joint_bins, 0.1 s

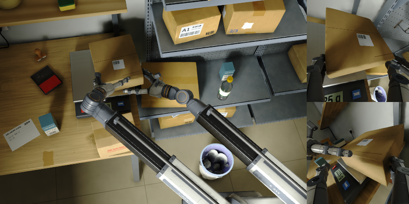R joints -42 90 256 53 -24 54, 666 492 361, 47 85 -24, 79 -52 -31, 126, tips 0 -75 145, 12 80 144, -12 81 143. L joints 48 98 247 49 -79 43, 673 595 366, 74 -28 -61, -10 -94 31, 126, tips 0 75 145, 12 -80 144, -12 -80 144. Torso joints 431. Camera -76 479 1680, 43 -4 -90, -5 -100 2

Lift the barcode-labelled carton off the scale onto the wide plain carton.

126 128 122 125 129 131 248 128 128 128 128 127 129 128 127 128 130 128 123 129 126 127 247 128 128 128 128 129 128 128 129 128 128
